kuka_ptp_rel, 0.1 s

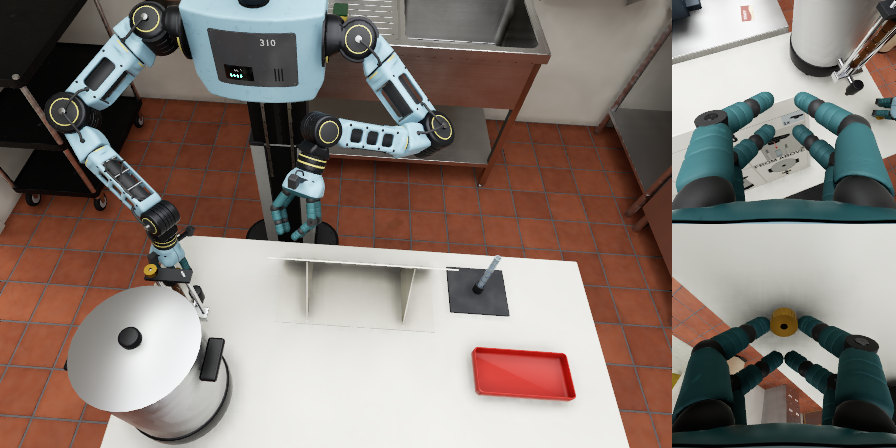R joints 57 45 -97 93 49 -63 3, 457 -231 903, 18 -11 -98, 52 86 0, 24, tips 18 -20 130, 19 21 131, -19 8 126, -19 -9 126. L joints 37 47 -43 135 -146 83 -47, 485 118 1200, 67 -24 -71, -34 -94 0, 17, tips 19 17 131, 19 -17 131, -19 -17 131, -19 17 131. Torso joints 900. Base. Camera 1004 223 1984, -57 -1 -82, -6 100 3

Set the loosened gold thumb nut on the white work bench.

R: PTP_REL {A1 0.80, A2 0.79, A3 1.63, A4 2.43, A5 1.05, A6 -3.94, A7 5.89}
R: GRIP(40.8)
R: SET_middle({middle_x 0.0, middle_y 3.1, middle_z 1.2})
R: SET_ring({ring_x 0.0, ring_y -2.8, ring_z 1.1})
L: GRIP(17.7)
